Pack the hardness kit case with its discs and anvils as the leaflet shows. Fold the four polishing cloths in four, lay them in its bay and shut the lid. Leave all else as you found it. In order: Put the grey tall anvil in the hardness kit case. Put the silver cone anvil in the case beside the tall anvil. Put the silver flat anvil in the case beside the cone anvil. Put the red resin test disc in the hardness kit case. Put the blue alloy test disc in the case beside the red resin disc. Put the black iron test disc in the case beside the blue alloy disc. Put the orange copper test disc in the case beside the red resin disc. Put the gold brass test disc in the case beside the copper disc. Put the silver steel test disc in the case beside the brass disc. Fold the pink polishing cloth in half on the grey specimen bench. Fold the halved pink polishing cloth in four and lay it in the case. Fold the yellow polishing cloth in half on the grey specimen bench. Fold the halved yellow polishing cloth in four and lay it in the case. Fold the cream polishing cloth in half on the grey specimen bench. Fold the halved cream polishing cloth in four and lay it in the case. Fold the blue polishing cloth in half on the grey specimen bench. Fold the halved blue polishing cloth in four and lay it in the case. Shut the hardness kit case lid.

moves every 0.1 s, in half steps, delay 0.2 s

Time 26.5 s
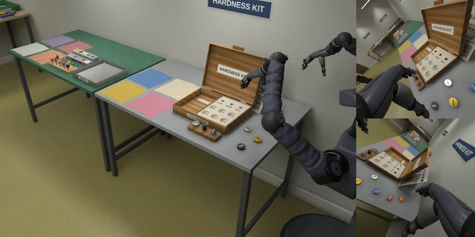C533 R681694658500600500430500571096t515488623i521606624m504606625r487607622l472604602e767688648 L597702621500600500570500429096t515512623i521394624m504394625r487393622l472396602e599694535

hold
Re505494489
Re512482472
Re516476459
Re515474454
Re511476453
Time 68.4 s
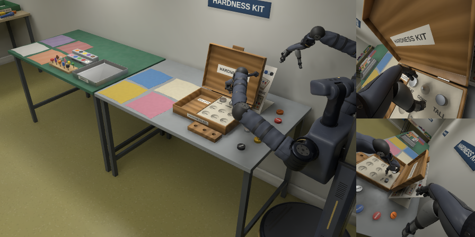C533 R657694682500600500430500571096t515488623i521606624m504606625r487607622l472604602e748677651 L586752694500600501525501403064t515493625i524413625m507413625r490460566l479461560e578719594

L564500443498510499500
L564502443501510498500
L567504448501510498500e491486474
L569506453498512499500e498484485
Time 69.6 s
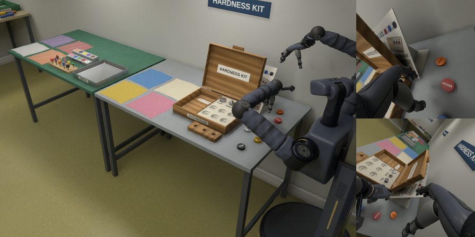C533 R657694682500600500430500571096t515488623i521606624m504606625r487607622l472604602e748677651 L634759670500600500505500400064t515493625i524413625m507413625r490460566l479461560e576712587

L563538497500506500500e530502534
L538552496
L517550499
L504538499
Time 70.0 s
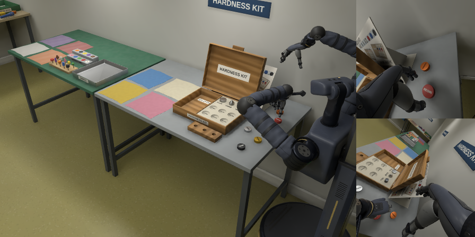C533 R658694682500600500430500571096t515488623i521606624m504606625r487607622l472604602e748677651 L649769669500600500500500400064t515493625i524413625m507413625r490460566l479461560e584713597

L500522500500502500500
L501508498
hold
L500500500
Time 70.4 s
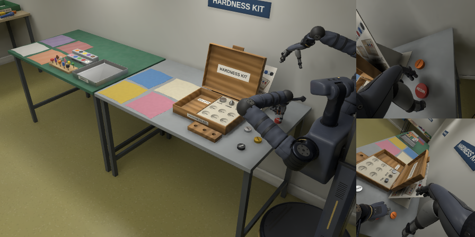C533 R657694682500600500430500571096t515488623i521606624m504606625r487607622l472604602e748677651 L650774669500600500499500400064t515493625i524413625m507413625r490460566l479461560e584716598

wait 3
L500500500
hold
hold
L500506500
L498512499
L499518498
L499522496
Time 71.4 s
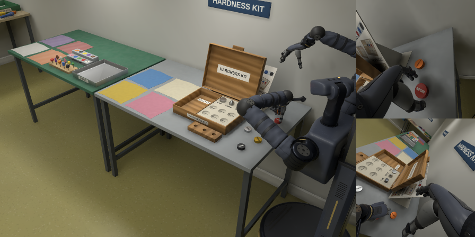C533 R657694682500600500430500571096t515488623i521606624m504606625r487607622l472604602e748677651 L650775669500600500499500400064t515493625i524413625m507413625r490460566l479461560e584716598

L501520498
L500514500
L500508500
hold
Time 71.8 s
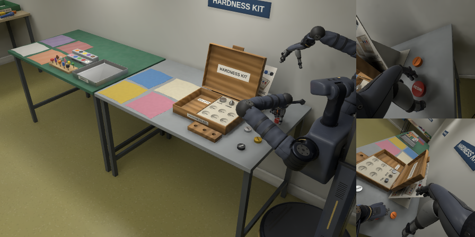C533 R657694682500600500430500571096t515488623i521606624m504606625r487607622l472604602e748677651 L650779669500600500499500400064t515493625i524413625m507413625r490460566l479461560e583718599

hold
hold
Lt500496500i500505500m500505500
hold
Lt500496500i500505500m500505500
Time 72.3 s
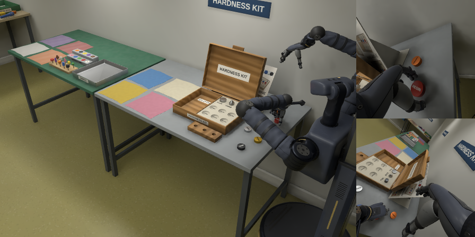C533 R657694682500600500430500571096t515488623i521606624m504606625r487607622l472604602e748677651 L650780669500600500499500400064t515493625i524413625m507414625r490460566l479461560e583719599

Lt500496500i500505500m500505500
Lt500496500i500505500m500505500
Lt500496500i500505500m500505500
Lt500496500i500505500m500505500
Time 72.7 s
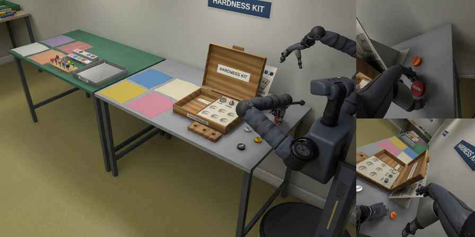C533 R657694682500600500430500571096t515488623i521606624m504606625r487607622l472604602e748677651 L650780669500600500499500400052t515488625i524420625m506421625r490460566l479461560e583719599

Lt500496500i500505500m500505500
Lt500496500i500505500m500505500
Lt500495500i500505500m500505500
Lt500500499i500505500m500499500
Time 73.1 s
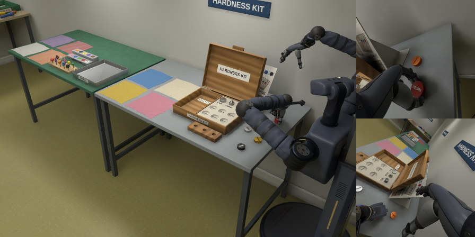C533 R657694682500600500430500571096t515488623i521606624m504606625r487607622l472604602e748677651 L650780669500600500499500400041t515483625i524427625m506427625r490460566l479461560e583719599

Lt500495499i499502499m500502499
Lt501484497i499506499m500506498r500500497l500500498
Lt502475495i498509498m499511497
Lt502477495i499510498r500500497l501500497
Lt502477495i499512497m500512497r500500497
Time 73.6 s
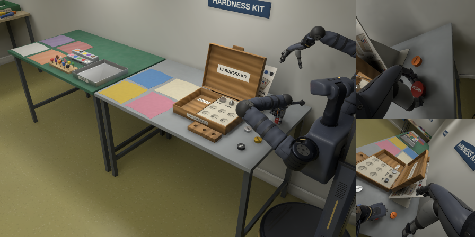C533 R657694682500600500430500571096t515488623i521606624m504606625r487607622l472604602e748677651 L650780669500600500499500400037t515481624i524429625m506428625r490460565l479461559e583719599

Li499513497m500512496l501499497
Lt502476494r500500497
Lr500500497l500500498
L500492500t502474493m500512496l500500498
L500482500i498513497r499499497l500500498
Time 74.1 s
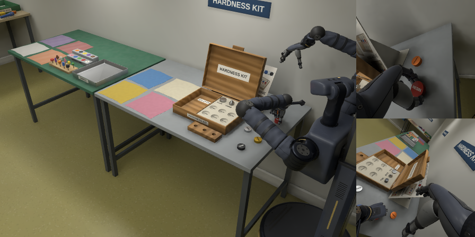C533 R657694682500600500430500571096t515488623i521606624m504606625r487607622l472604602e748677651 L650780669500600500499500400036t515480624i524430625m506429625r491460561l480460555e583719599

L500464500l500499498e503478490
L501446498e506468487
L492434498
L475432499m499513496r500499499l500499499
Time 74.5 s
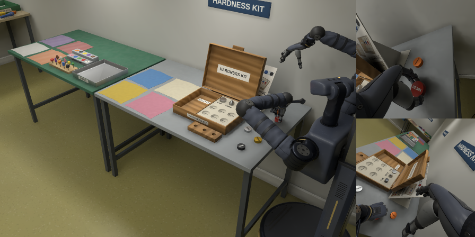C533 R657694682500600500430500571096t515488623i521606624m504606625r487607622l472604602e748677651 L650776669500600500499500400036t515480624i524430625m507429625r490459558l479460553e583716598

L454444499500498500500
L436466498500496500500
L423484499r500498499
L419492500500498500500
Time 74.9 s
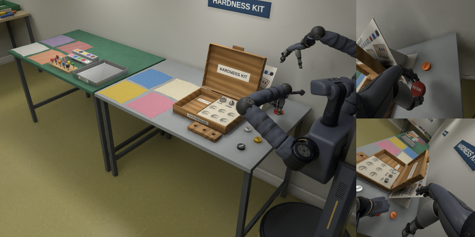C533 R658694682500600500430500571096t515488623i521606624m504606625r487607622l472604602e748677651 L645762669500600500499500400036t515480624i524429625m506429625r490458557l478459551e581711593

L419494500500496500500e464510459
L419496500e468510460
L421496500500498500500
L421496498500498500500
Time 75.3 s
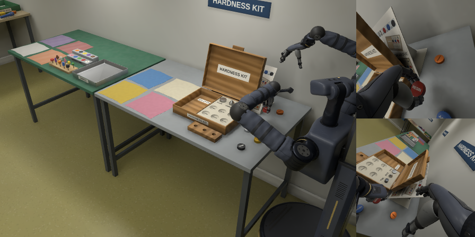C533 R657694682500600500430500571096t515488623i521606624m504606625r487607622l472604602e748677651 L628760669500600500502500400036t515480624i524429625m506429625r490457556l478459551e573714584

L420494498500496500500
L419494500
L419496500499496502500
L419496500
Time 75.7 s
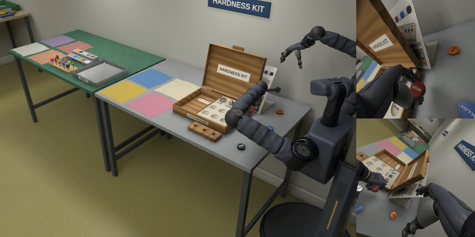C533 R657694682500600500430500571096t515488623i521606624m504606625r487607622l472604602e748677651 L610759668500600500504500400036t515480624i524429625m506429625r490457556l478459551e566718576

L419494500500498500500e485510473
L420494498500498500500e487508473
L428502498500496500500
L440514499
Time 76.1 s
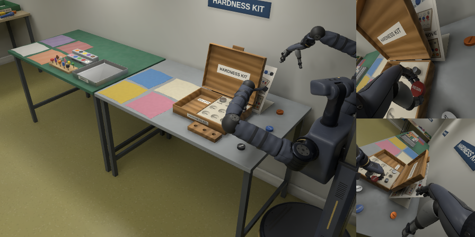C533 R657694682500600500430500571096t515488623i521606624m504606625r487607622l472604602e748677651 L592758668500600500506500400036t515480624i524429625m506429625r490457556l478459551e562721570

L460522501
L484526499
L496522499
L500510500
